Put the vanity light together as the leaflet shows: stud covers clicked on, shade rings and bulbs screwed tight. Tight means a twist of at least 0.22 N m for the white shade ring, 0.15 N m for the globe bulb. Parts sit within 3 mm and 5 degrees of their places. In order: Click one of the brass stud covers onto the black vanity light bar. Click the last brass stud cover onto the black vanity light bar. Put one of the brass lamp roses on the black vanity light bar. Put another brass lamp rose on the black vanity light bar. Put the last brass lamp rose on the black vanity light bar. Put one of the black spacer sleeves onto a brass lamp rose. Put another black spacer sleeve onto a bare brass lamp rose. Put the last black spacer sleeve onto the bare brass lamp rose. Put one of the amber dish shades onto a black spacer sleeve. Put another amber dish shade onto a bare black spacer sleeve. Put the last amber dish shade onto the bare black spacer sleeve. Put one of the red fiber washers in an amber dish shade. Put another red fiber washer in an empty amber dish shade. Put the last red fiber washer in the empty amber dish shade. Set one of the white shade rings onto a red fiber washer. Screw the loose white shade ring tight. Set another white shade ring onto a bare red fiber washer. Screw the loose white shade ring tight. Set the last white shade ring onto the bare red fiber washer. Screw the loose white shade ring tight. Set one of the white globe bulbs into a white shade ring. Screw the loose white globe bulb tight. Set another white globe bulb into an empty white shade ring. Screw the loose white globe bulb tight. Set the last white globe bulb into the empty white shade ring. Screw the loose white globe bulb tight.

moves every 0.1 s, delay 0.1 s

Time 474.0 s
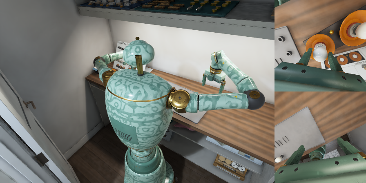C539 R599677456499600498556499417110e615639388 L470712577500600500457500590054e405656544

L499500499500446500500e499491500
L500500499500446500500
L500499500500446501500
L500499500500446501500
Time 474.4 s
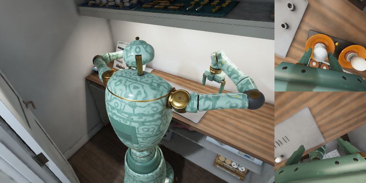C539 R599677456499600498556499417110e615639388 L470712577500600500405500532054e405653544

L500499500500446500500
L500500499500447500500
L499500499500447500500
L500500499500446501500
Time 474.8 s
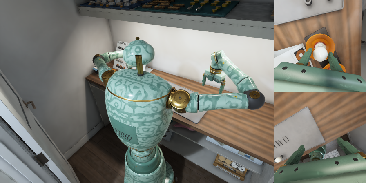C539 R599677456499600498556499417110e615639388 L470712577500600500411500454054e405651544

L500499500500446501500e503490501
L500499500500446500500
L500499499500446500500
L499500499499447500500
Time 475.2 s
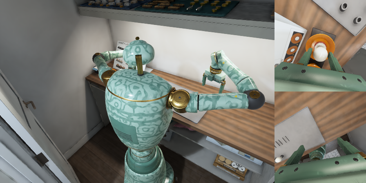C539 R599677456499600498556499417110e615639388 L470712577500600500471500404054e406648544

L500500500500447500500
L500499500500446501500
L500499499500446501500
L500499500500446500500
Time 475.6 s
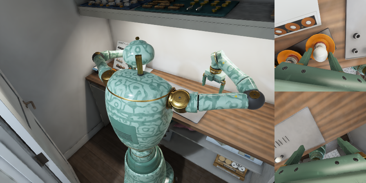C539 R599677456499600498556499417110e615639388 L470712577500600500549500413054e406646544

L499500500500447500500e502490500
L499500500500446500500
L500499499500446500500
L500499499499446500500
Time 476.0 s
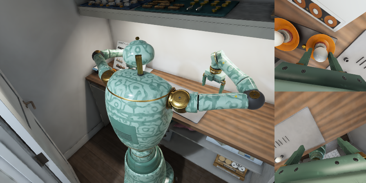C539 R599677456499600498556499417110e615639388 L470712577500600501597500474054e407642544

L500499500500446501500
L500500500500446501500
L500500499500447500500
L499499499500458500500
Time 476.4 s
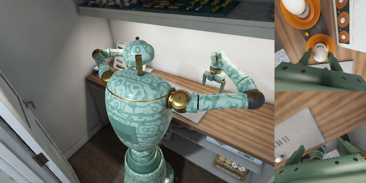C539 R599677456499600498556499417110e615639388 L470712577500600500586500551054e408640544

L499499500500479500500
hold
hold
L500499499500501500485
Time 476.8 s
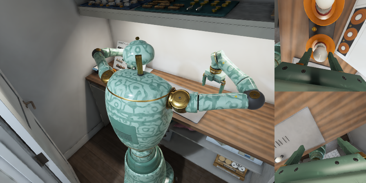C539 R599677456499600498556499417110e615639388 L470712577500600500560500580054e408638544

hold
hold
hold
L500500499500512500494
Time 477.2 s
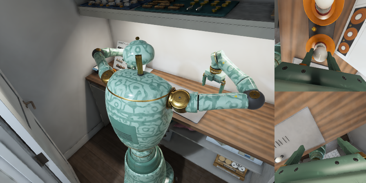C539 R599677456499600498556499417110e615639388 L470712577500600500561500579043e408638544

L500500499500533500500
L500500499500549499500
L500500499500554499500e498505500
L500500499500554499500
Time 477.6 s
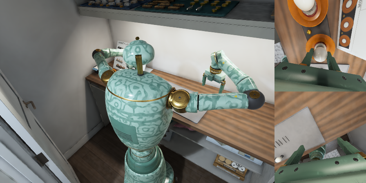C539 R599677456499600498556499417110e615639388 L470712577499600500588501548043e407640544

L500500499500554499500
L500500499500554498500
L500500499500554498500
L500499499499554498500
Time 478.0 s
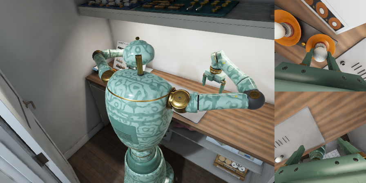C539 R599677456499600498556499417110e615639388 L470712577499600500595501470043e407643544

L500499499499554499500
L499499499499554498500e497504499
L499499499499554498500
L499499499499554499500
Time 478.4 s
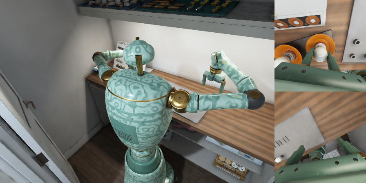C539 R599677456499600498556499417110e615639388 L470712577499600501545501411043e406646544

L499499499499553500500
L499499499499554500500
L499499500499554500500
L499499500499554500500
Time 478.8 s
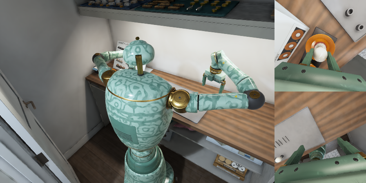C539 R599677456499600498556499417110e615639388 L470713577500600501468501405043e405649544

L499499500499554500500e502502501
L499499500499554501500
L499499500500554501500
L499499500500553500500
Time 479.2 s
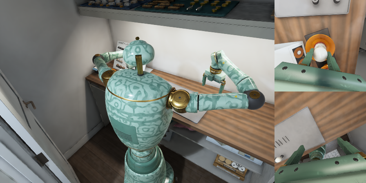C539 R599677456499600498556499417110e615639388 L470713577501600500409501458043e405651544

L499499500500554500500
L500499500500554500500
L500499500500554500500
L500499500500554500500e500503500
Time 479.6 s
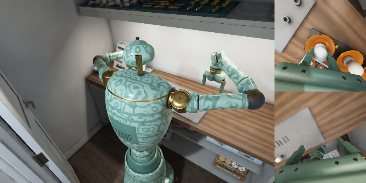C539 R599677456499600498556499417110e615639388 L470713577500600500406500535043e405654544

L500499500500554500500
L500499500500554499500
L500499500500554499500
L500499500500542499500
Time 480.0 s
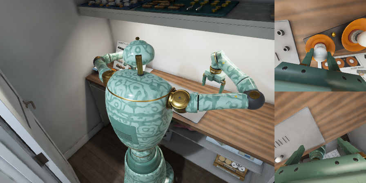C539 R599677456499600498556499417110e615639388 L470713577500600500460500592043e405656544

L500499500500520499500
hold
L500499500500501500500
hold
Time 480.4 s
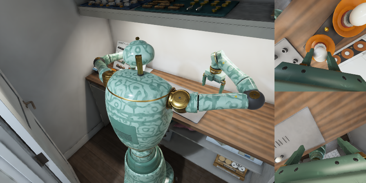C539 R599677456499600498556499417110e615639388 L470713577500600500497500600043e405657544

hold
L500499500500500500511
hold
hold
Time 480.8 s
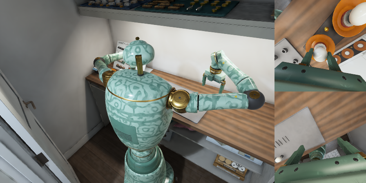C539 R599677456499600498556499417110e615639388 L470713577500600500497500600054e405657544

hold
L500500499500488500500
L500500499500466500500
L500499499500451500500e499491500
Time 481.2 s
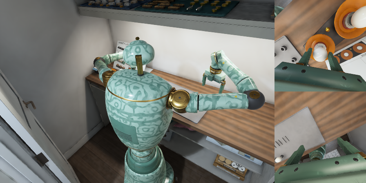C539 R599677456499600498556499417110e615639388 L470713577500600500484500599054e405657544

L499499499500447500500
L499499500500446500500
L500500500500446501500
L500500500500447501500
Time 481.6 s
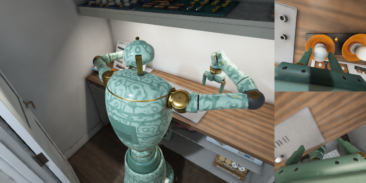C539 R599677456499600498556499417110e615639388 L470713577500600500419500558054e405654544

L500500499500446500500
L499499499500446500500
L499499500500446501500
L500499500500446501500e500492500
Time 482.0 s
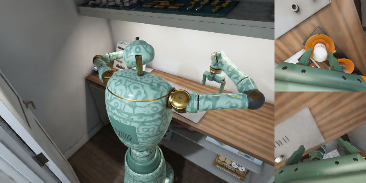C539 R599677456499600498556499417110e615639388 L470713577500600500402500482054e405652544

L500500499500447500500
L500500499500447500500
L500499500500446500500
L500499500500446501500
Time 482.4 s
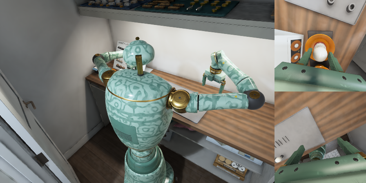C539 R599677456499600498556499417110e615639388 L470713577500600500444500417054e405650544

L500499500500446501500e501492500
L500500499500446500500
L500500499500446500500
L499500499499446500500
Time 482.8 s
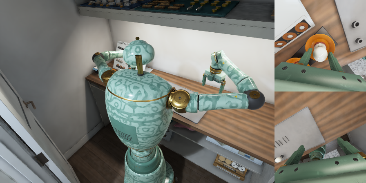C539 R599677456499600498556499417110e615639388 L470713577500600500520500402054e406647544

L500499500499446500500
L500499500500447501500e502490500
L500499500500447501500
L500499500500446500500
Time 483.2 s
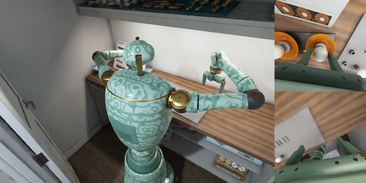C539 R599677456499600498556499417110e615639388 L470713577500600500584500446054e406644544

L499500499500446500500
L499500499500446501500
L500499500500446501500
L500499500500446500500
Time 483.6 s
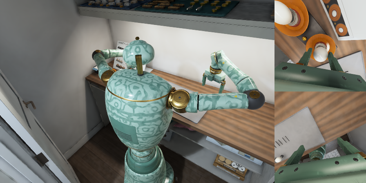C539 R599677456499600498556499417110e615639388 L470713577500600500597500523054e407642544

L500499499500446500500
L499500499500458500500
L500500500500479500500
Le501495500
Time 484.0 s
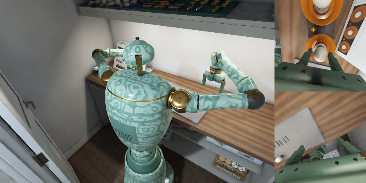C539 R599677456499600498556499417110e615639388 L470713577500600500564500577054e407639544

hold
L500499499500501500484
hold
hold
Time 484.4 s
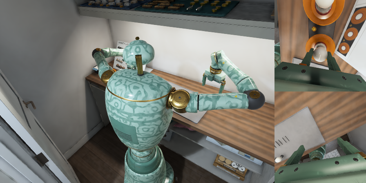C539 R599677456499600498556499417110e615639388 L470713577500600500561500579043e408638544

hold
L499500499500512500494
L499500499500532500500
L500500499500547499500
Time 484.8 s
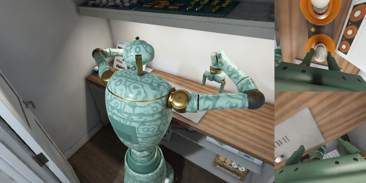C539 R599677456499600498556499417110e615639388 L470713577500600500571500571043e408638544

L500500499500552499500
L500500499500553499500
L500500499500553499500
L500500499500552499500
